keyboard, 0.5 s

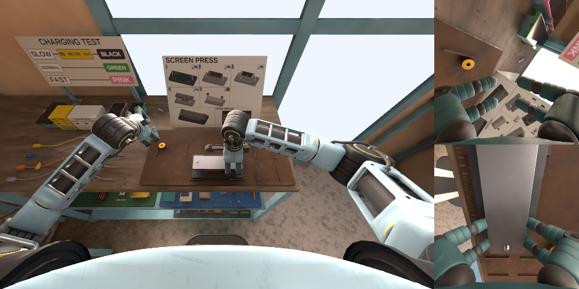R 56 555 281, 3 100 -1, -1 1 100, 50, tips 19 -33 117, 19 33 118, -19 33 118, -19 -33 118. L -262 465 396, -5 72 69, -48 -62 61, 26, tips 19 21 109, 19 -21 109, -19 -21 109, -19 21 109. Base. Head 0 56. Camera 594, 0 83 56, 100 0 0

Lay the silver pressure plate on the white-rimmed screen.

R> d1 f7 x15
